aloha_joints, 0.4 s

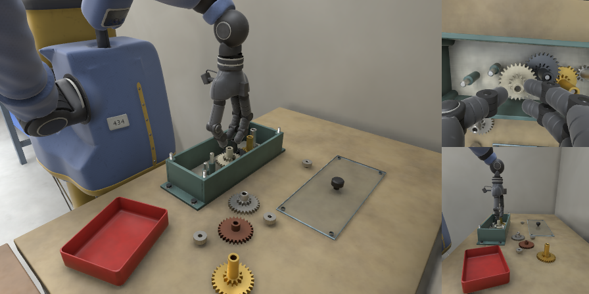R joints 141 19 -107 119 -66 41 102, 547 37 927, 0 -1 -100, 0 100 -1, 19, tips 0 -21 177, 15 20 178, -15 20 178. Torso joints 354. Base. Camera 1000 -501 1283, -58 65 -48, 74 67 0
[2.452, 0.326, -1.866, 2.083, -1.154, 0.722, 1.779, 0.13, 0.000, -0.021, 0.177, 0.015, 0.020, 0.178, -0.015, 0.020, 0.178, 0.354, 0.000, 0.000, 0.000]

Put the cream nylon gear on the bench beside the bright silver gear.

[2.429, 0.324, -1.868, 2.098, -1.147, 0.694, 1.797, 0.13, 0.000, -0.021, 0.177, 0.015, 0.020, 0.178, -0.015, 0.021, 0.178, 0.354, 0.000, 0.000, 0.000]
